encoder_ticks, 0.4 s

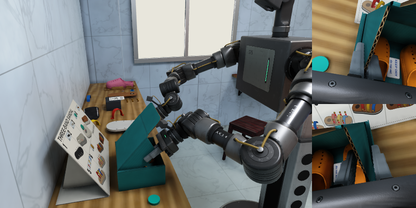R joints 67 17 -83 95 -47 -68 128, 656 -41 143, 80 10 -59, 9 -100 -4, 26. L joints 52 30 -66 105 -41 -77 112, 637 170 129, 81 7 -59, 9 -100 1, 3. Torso joints 774. Base. Camera 686 900 611, -11 -93 -34, -99 13 -2
2814,2238,1102,3128,1516,1279,3506,26,2636,2391,1298,3248,1581,1169,3324,3,774,0,0,2048

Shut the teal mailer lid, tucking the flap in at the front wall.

2837,2386,1043,3317,1705,1399,3395,66,2637,2390,1296,3244,1583,1170,3324,5,775,0,0,2048
